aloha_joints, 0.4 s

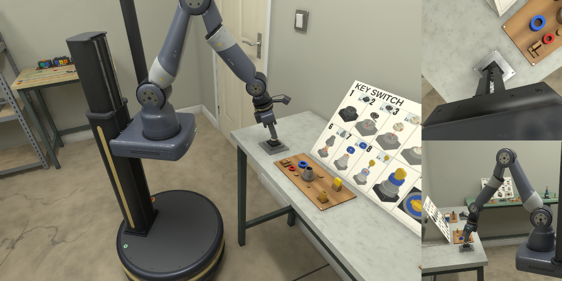R joints -4 37 105 5 19 -11, 513 41 860, 33 5 -94, 18 -98 1, 10. Torso joints 487. Base. Camera 492 -856 1417, -21 81 -55, 97 22 -6
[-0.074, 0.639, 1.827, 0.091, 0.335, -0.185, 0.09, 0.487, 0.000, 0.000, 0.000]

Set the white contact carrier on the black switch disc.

[-0.074, 0.657, 1.829, 0.097, 0.315, -0.192, 0.06, 0.487, 0.000, 0.000, 0.000]
